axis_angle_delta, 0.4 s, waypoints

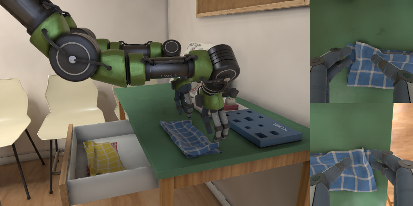R 684 -237 832, 14 1 -99, 2 -100 0, 35, tips 0 -27 146, 12 26 146, -12 26 146. L 681 -26 831, 13 0 -99, 2 -100 0, 35, tips 0 27 146, 12 -26 147, -12 -26 147. Base. Camera 333 -838 1147, 26 92 -30, 96 -28 -4

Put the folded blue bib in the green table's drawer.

right position: 0.1 -0.1 -3.2; rotation: -0.64 -0.35 -0.68 0.7; gripper: 3.5; thumb: 0.0 0.0 0.0; index: 0.0 0.0 0.0; middle: 0.0 0.0 0.0
left position: 0.4 -0.1 -3.1; rotation: -0.03 -0.99 -0.10 0.4; gripper: 3.5; thumb: 0.0 0.0 0.0; index: 0.0 0.0 0.0; middle: 0.0 0.0 0.0
base: 0.0 0.0 0.0
